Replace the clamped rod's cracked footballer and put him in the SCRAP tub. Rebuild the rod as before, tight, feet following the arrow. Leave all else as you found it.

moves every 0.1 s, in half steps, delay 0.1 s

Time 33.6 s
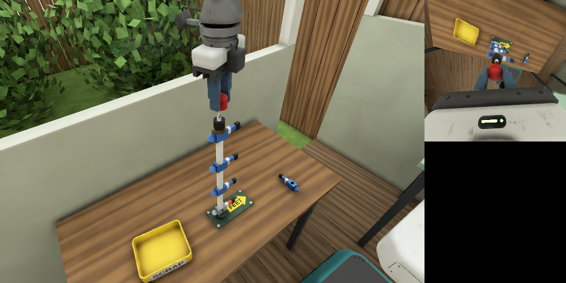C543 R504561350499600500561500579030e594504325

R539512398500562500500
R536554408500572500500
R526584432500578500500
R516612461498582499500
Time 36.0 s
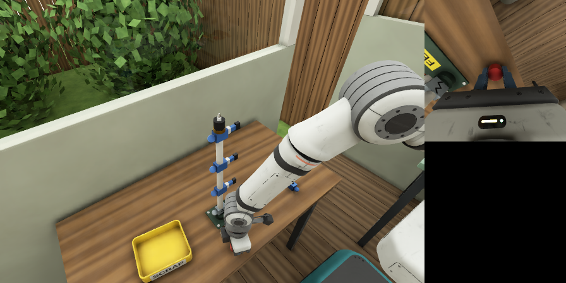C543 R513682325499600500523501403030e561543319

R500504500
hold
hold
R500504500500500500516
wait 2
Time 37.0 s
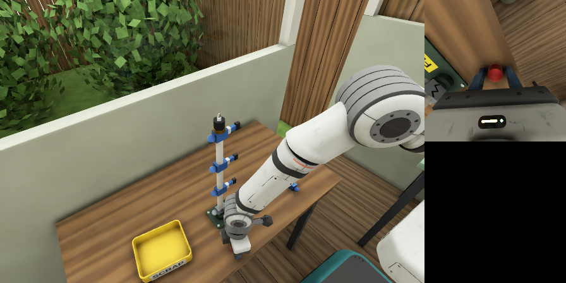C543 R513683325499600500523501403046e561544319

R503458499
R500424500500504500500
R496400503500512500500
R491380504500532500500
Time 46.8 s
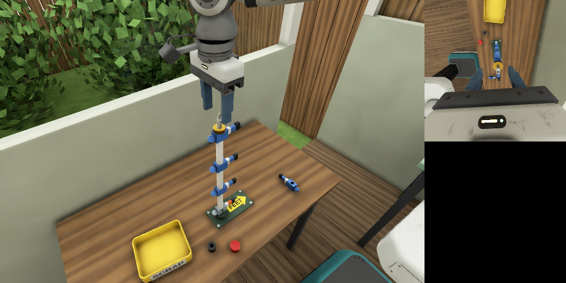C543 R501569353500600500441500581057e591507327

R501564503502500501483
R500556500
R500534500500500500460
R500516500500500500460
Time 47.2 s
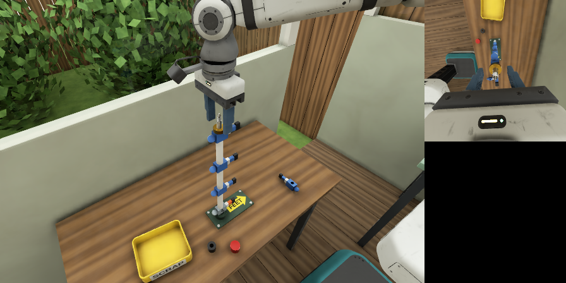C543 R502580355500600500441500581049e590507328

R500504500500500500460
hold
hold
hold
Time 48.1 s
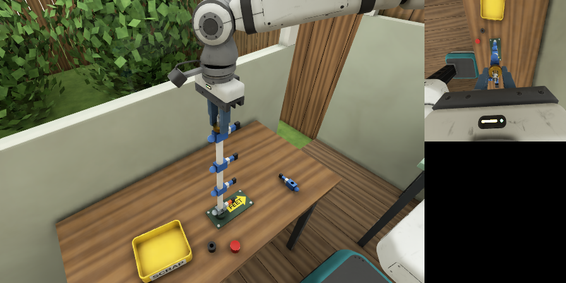C543 R502579355500600500441500581029e590507328

R507400495
R525414482
R550442465
R575472446
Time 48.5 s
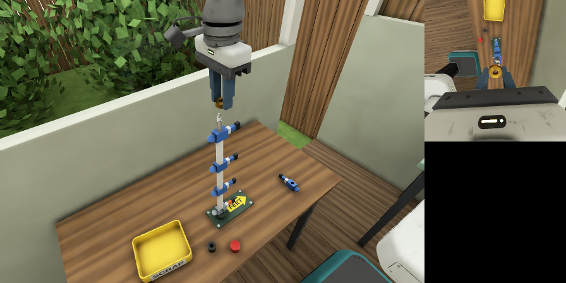C543 R505562353500600500441500581029e593504327

R588494438
R581526443
R563558456
R542594470
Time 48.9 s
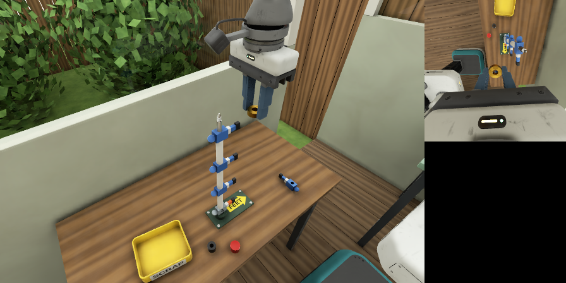C543 R521563341499600500441499581029e610494320

R532620478
R523634485
R515638488
R508640493
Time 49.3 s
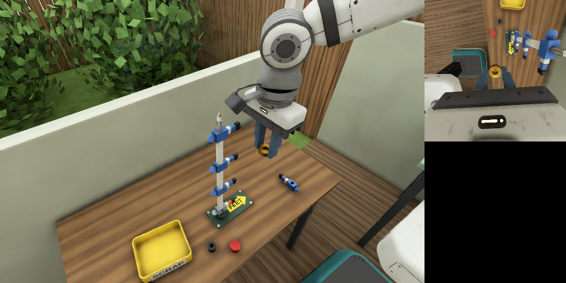C543 R527591337500600500441500581029e610493318

R505640496
R503640499
R500640500
R500640500
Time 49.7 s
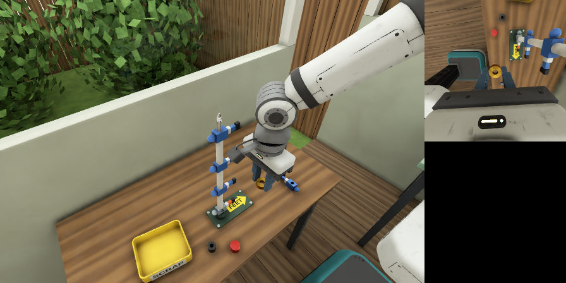C543 R528619336500600500442500581029e597501321

R501640498
R501640498
R501640498
R501636498
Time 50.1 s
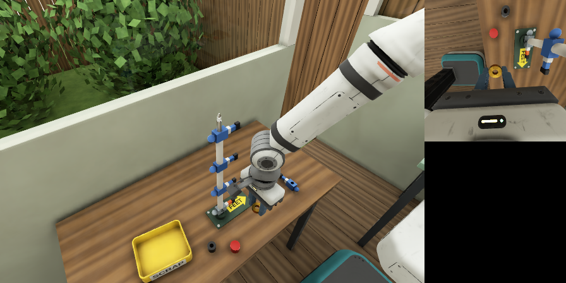C543 R528645336500600500442500581029e586510323

R501630498
R502620501
R502606501
R500580500
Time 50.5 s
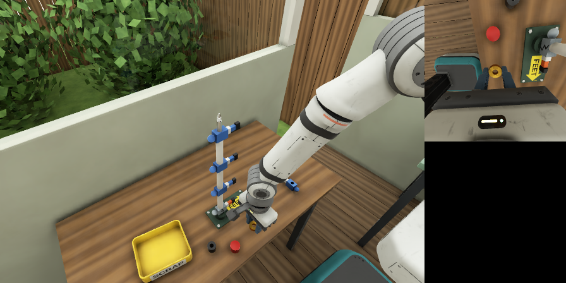C543 R528671336500600500442500581029e571527326

R501558498
R498540499
R500530500
hold
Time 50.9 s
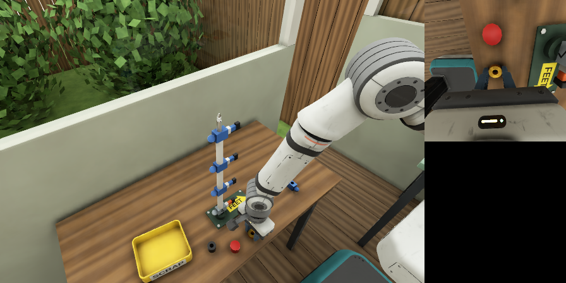C543 R528683336500600500442500581029e565539327

R500504500
hold
hold
R500504500500500500516
hold
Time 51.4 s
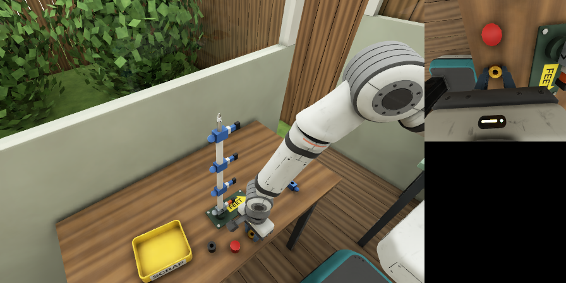C543 R528683336500600500442500581029e565539327

hold
hold
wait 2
R502486501500500500503
R502460501
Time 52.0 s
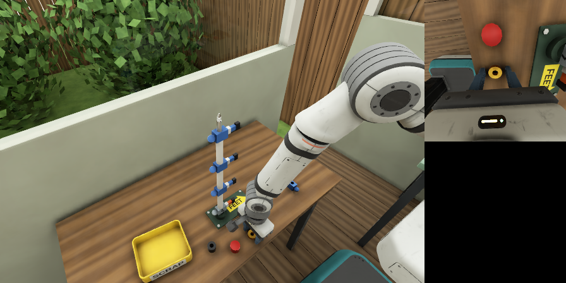C543 R528683336500600500442500581045e565539327

R507436504499500502500
R520428508497500505500
R532420516493500510500
R536408525487500516500
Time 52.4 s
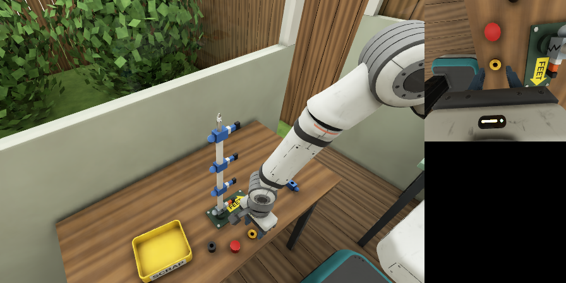C543 R529673337498600499442499581048e570530328

R526390532482500522500
R508376538479500527500
R489368539476500533500
R480362539473500535500
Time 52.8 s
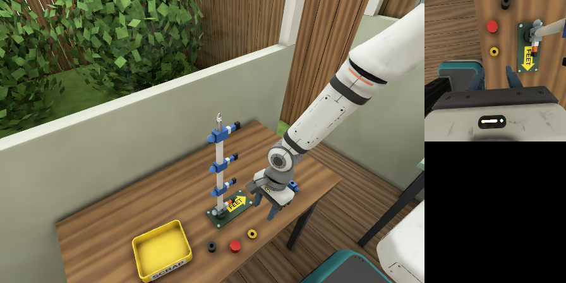C543 R535652343484598489442500581048e586512333

R477358540472500537500
R476356542471500539500
R476356542471500539500
R476356542472500537500
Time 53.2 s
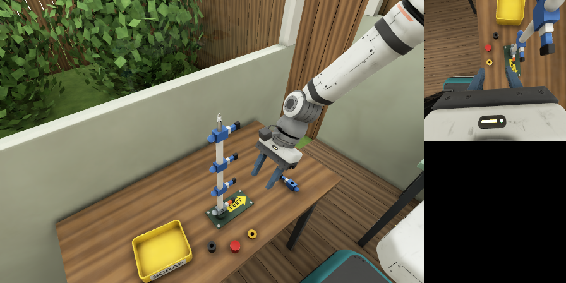C543 R531623351460587472442500582048e605500337

R471360539475498535500
R461370536477498531500
R452388532480500526500
R449412525484500519500
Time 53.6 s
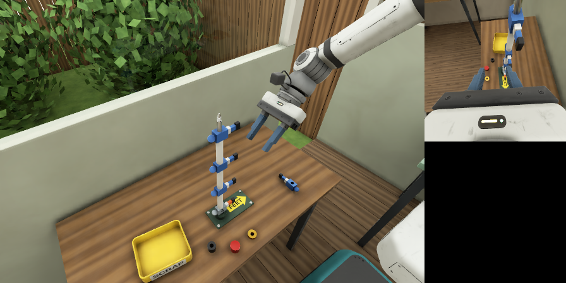C543 R525595359441569458442499581048e616495339

R453440516489500512500
R465464511494500508500
R477480506497500505500
R487488503
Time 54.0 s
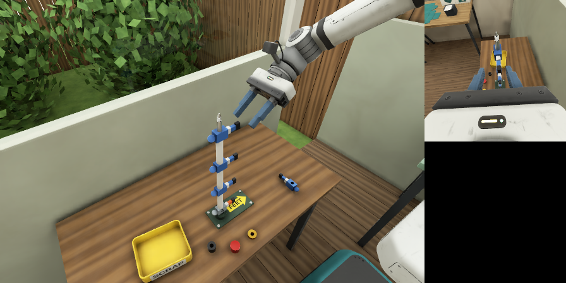C543 R516581363434559453442500581048e615496341

hold
hold
R500500500
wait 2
R480510487
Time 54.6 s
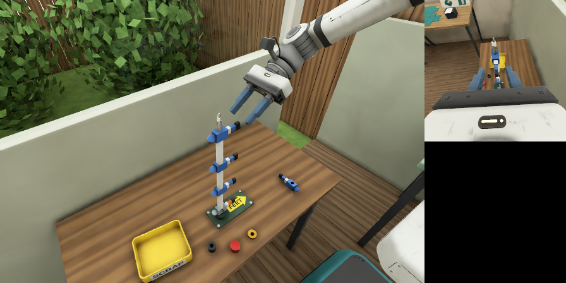C543 R515580364433558453442500581048e614496341

R460518473
R443526462
R443524462499502502483
R455522470
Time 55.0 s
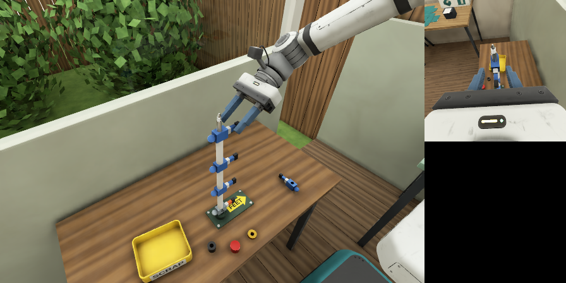C543 R506584358434558453442500581048e610498340

R466516478
R483508489500500500500
R494502495
hold
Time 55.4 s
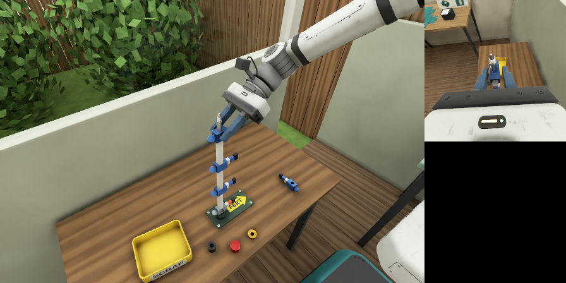C543 R500587354433557453442500582031e605501340

R500498500500500500469
hold
hold
R502500501
hold
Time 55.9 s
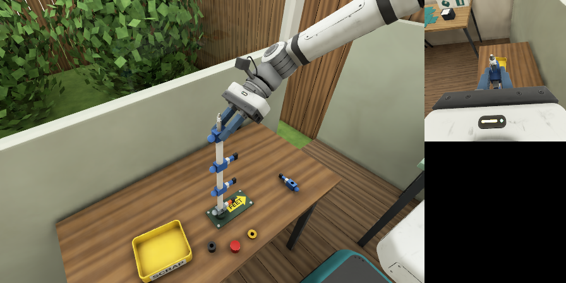C543 R500586354433557453442500582021e605501340

hold
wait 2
R500472500
R500442500
R500404500
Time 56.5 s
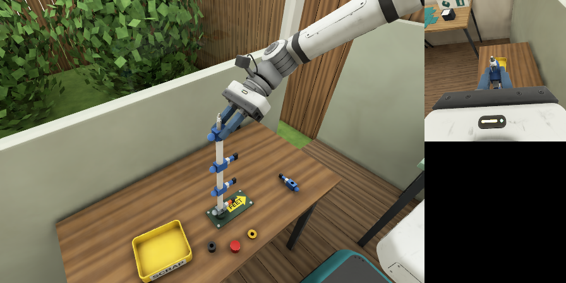C543 R500583354433557453442500582020e605500340

R499384502
R500374504
R499378511
R495402536
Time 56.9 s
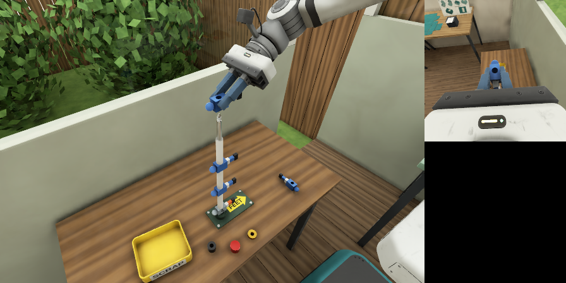C543 R500558355433557453442500582020e614494334

R492432563
R491478588
R494520594
R501568572
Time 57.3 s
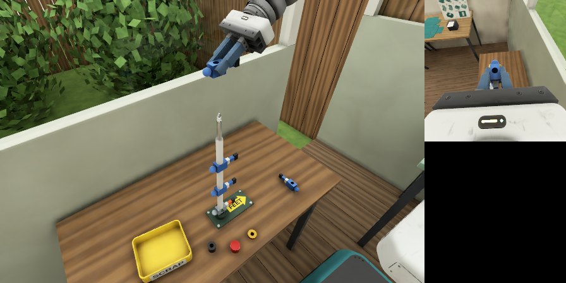C543 R499550368433557453442500581020e612497339

R511604544
R517630520
R517640511
R513644509
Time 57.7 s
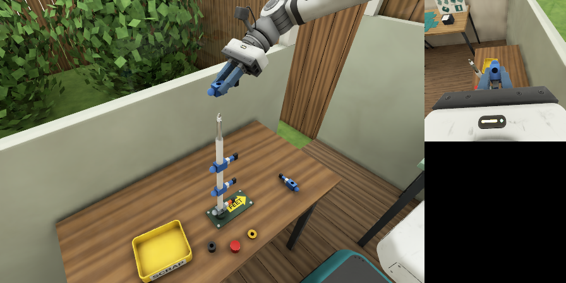C543 R501571377433557453442500582020e607503347

R511644505
R508644502
R504644500
R500644500
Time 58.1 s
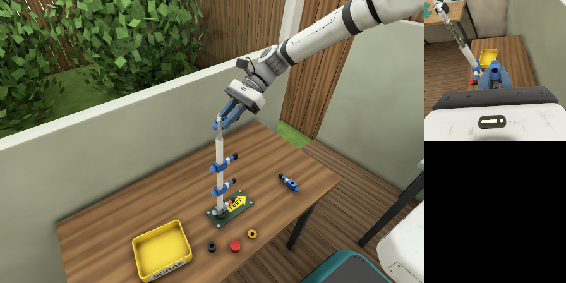C543 R503604378433557453442500582020e598514357

R495642497500500500500
R492642494
R488642492
R485642490
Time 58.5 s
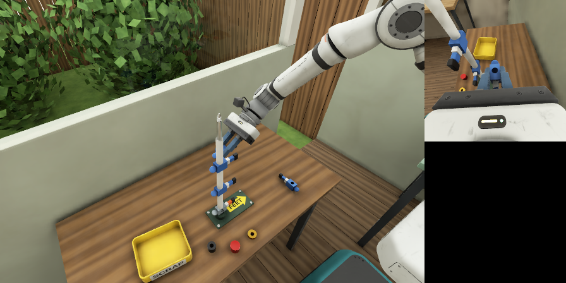C543 R502630377433557452442500581020e591525362

R481642488
R482638491500500500500
R488632494
R493616496
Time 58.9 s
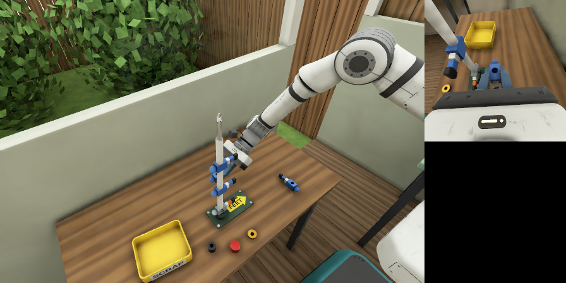C543 R499658375433557452442500581020e580546368

R497596496
R498568499
R500548500
R500534500
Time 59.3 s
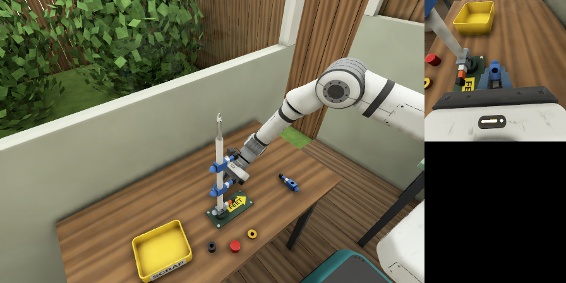C543 R498677375433557452442500581020e576565371

R500528500
R500516500
hold
hold
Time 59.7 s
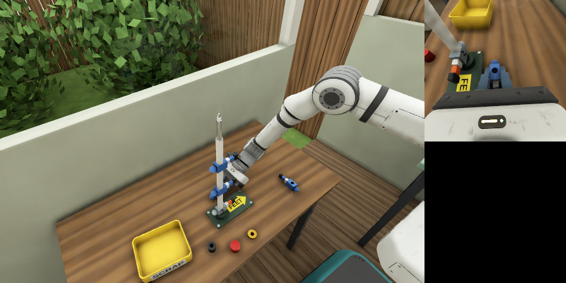C543 R498680375433557452442500581020e575568371

R500504500500500500516
hold
hold
hold
hold
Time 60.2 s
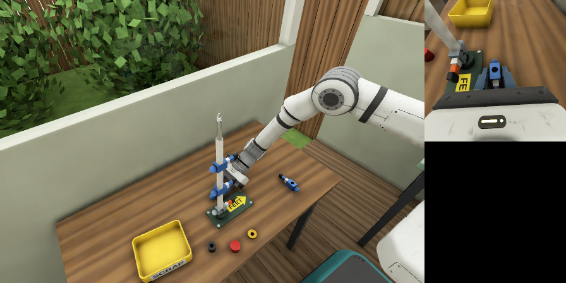C543 R498681375433557452442500581036e575568371

hold
R504494502500500500510
R513476509
R527450518
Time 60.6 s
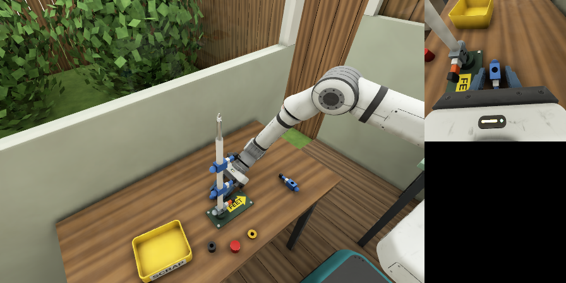C543 R499680375433557452442500581046e576567372

R537422524
R542404524
R536384517
R535366507
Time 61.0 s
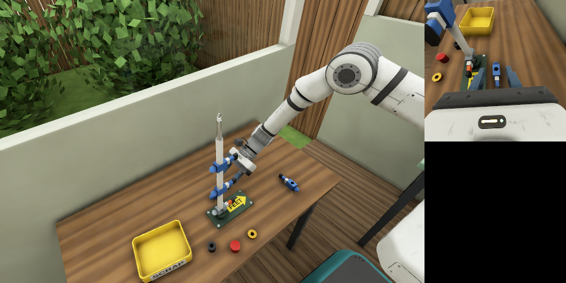C543 R505665379433557453442500581046e581555373

R530356502
R530354499
R528354499
R526354493
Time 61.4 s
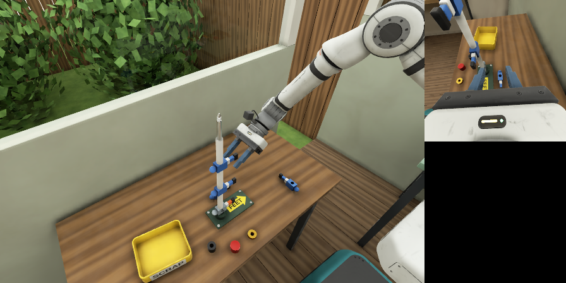C543 R512632380433557453442500582046e593526367

R522356475
R514362455
R503380437
R494404429
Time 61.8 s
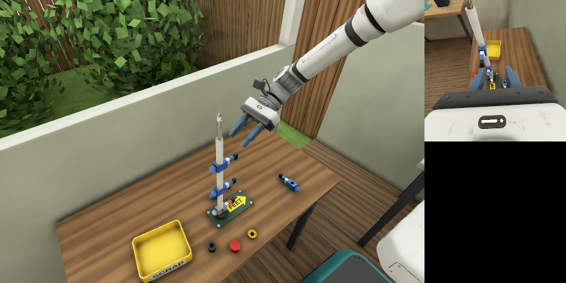C543 R515605372433557453442499582046e604508354

R475446431
R457482440
R445512449
R441520456500500500483
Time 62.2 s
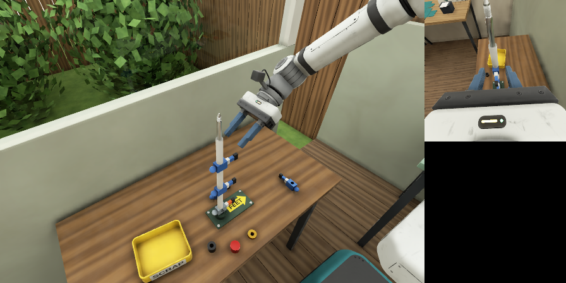C543 R509598361433557452442500581046e605503346

R452520466
R465514475500500500460
R484508487500500500460
R496502495500500500467
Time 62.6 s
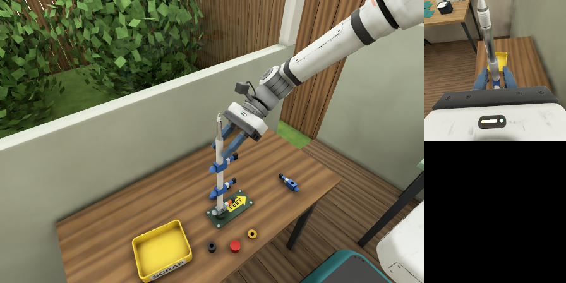C543 R501602354433557452442500581029e599506344

R500500500
hold
hold
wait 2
R500472500
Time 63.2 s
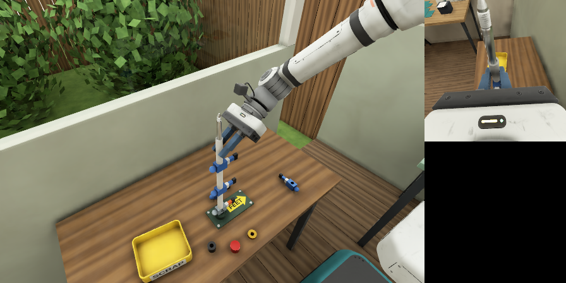C543 R500602354433557452442500581018e598507344

R500440500
R502400501
R501378503
R499364502
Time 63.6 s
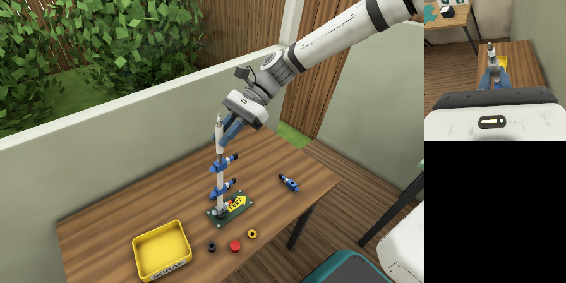C543 R500585354433557452442500581018e605501340

R499360502
R499360502
R496364503
R481380511
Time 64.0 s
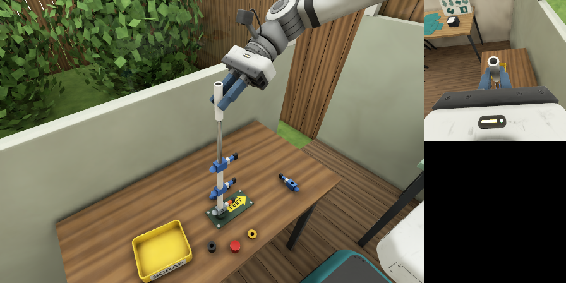C543 R500557355433557452442500581018e614495334

R458400521
R424442539
R401484553
R404540552
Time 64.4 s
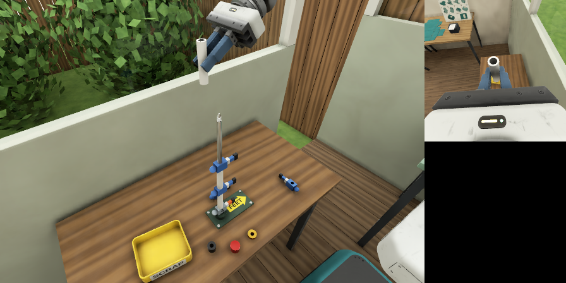C543 R490543360434558452441500581018e609497337

R421582540
R447618524
R465636516
R477648510
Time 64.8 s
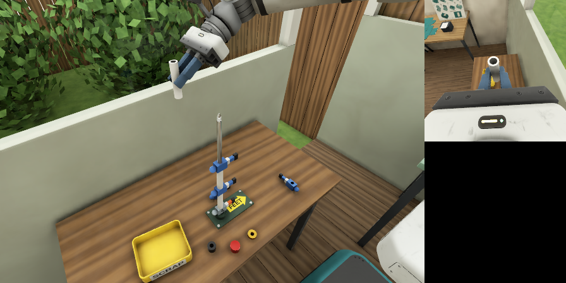C543 R476561367434557452441500581018e594511346

R481648511
R486650506
R490650506
R495648502
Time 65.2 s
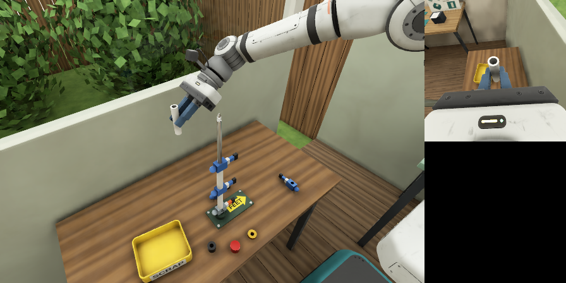C543 R472591369433557452442500581018e586521351

R499648502
R504648497
R506648496
R510648494
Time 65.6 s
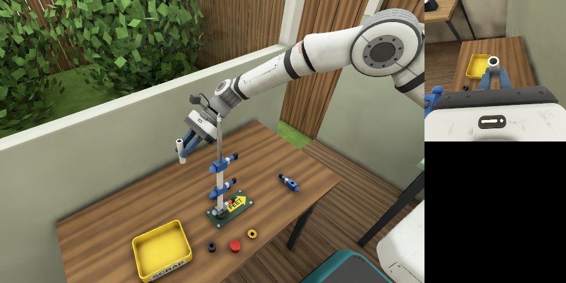C543 R472621369433557452442500581018e578535355

R513646493
R514644491
R513638493
R509622496
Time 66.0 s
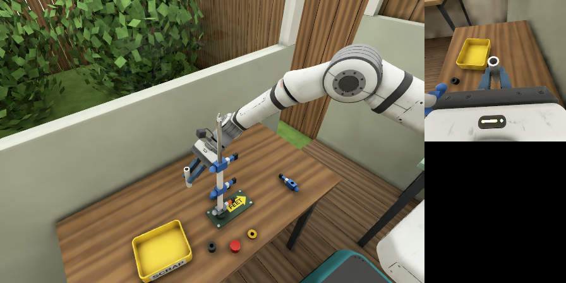C543 R475654368434557452442500581018e570556360

R504602497
R500574500
R500554500
R500536500
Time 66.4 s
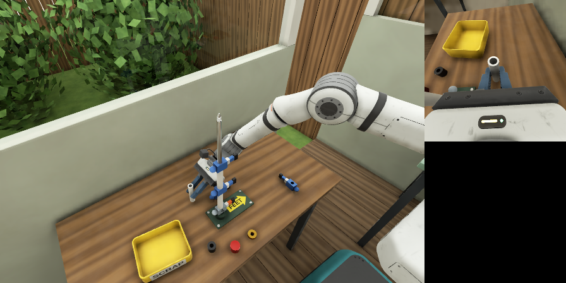C543 R475671367433557452442500581018e568569361

R503528499
R500516500
hold
hold
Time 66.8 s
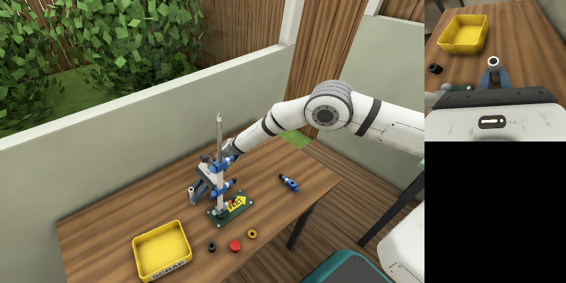C543 R475674367433557452442500581018e568572362

R500506500500500500516
hold
hold
hold
hold
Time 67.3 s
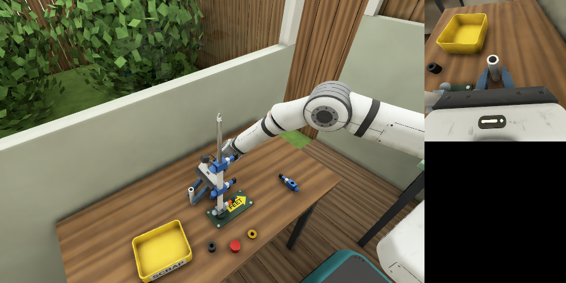C543 R475675368433557452442500581031e568573362

hold
R504496502500500500514
R513478509
R525456517
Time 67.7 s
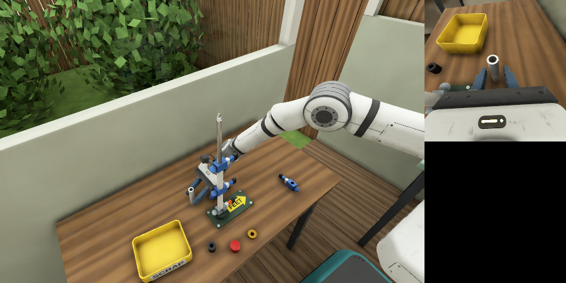C543 R475675368433557452442500581042e568573362

R539432525
R551420528
R566406529
R577398526
